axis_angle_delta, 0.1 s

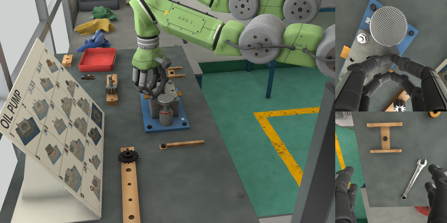R 444 -433 112, 0 0 -100, 100 1 0, 126, tips 18 -74 147, 18 74 146, -18 74 147, -18 -75 147. L 529 -80 86, 0 0 -100, 86 51 0, 0, tips 19 7 144, 18 -7 144, -18 -5 145, -18 5 145. Base. Camera 584 834 606, -10 -84 -54, -99 12 -2

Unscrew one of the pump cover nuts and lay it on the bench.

right position: 0.0 0.0 0.0; rotation: -0.45 0.89 -0.07 0.1; thumb: 0.0 0.0 -0.1; index: 0.0 0.0 0.0; middle: 0.0 0.1 0.0; ring: 0.0 0.0 0.0
left position: 0.0 0.1 -0.2; thumb: 0.0 -2.1 -1.3; index: 0.0 3.3 -2.3; middle: 0.0 3.4 -2.5; ring: 0.0 -3.4 -2.5
base: 0.0 0.0 0.0
